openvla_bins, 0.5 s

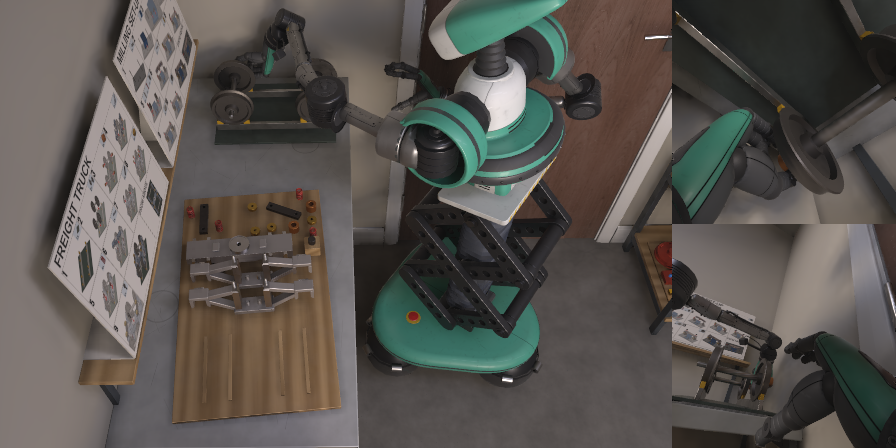R 159 -373 1861, -98 20 4, -18 -77 -61, 96, tips 15 -12 123, 21 106 124, 4 106 125, -13 107 122, -28 104 102. L -278 -437 1866, -96 12 27, -28 -56 -78, 11, tips 14 -29 124, 15 -65 125, 7 -45 63, -10 -42 56, -22 -42 50. Base. Camera 1299, -1 -61 -79

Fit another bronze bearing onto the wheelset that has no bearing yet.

128 128 128 128 128 128 255 128 128 128 128 128 128 128 128 128 128 128 128 128 128 128 128 134 123 125 122 120 0 128 128 128 128 128 128 128 128 128 128 128 128 128 128 128 128 128 128
